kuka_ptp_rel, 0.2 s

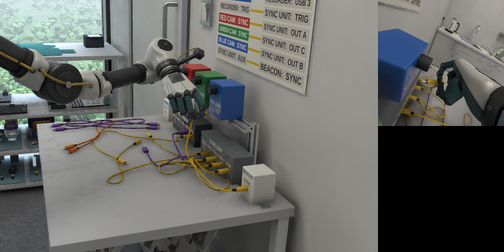R joints 50 5 45 -51 -107 113, 550 -428 146, 5 -35 -93, -54 -79 27, 0, tips 17 37 107, 25 50 109, 6 45 63, -10 43 56, -22 41 51. Torso joints 359. Base. Camera -299 -1112 494, 73 61 -31, 65 -76 3

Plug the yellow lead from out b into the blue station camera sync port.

PTP_REL {A1 -0.08, A2 0.29, A3 0.15, A4 -0.08, A5 0.09, A6 -0.23}
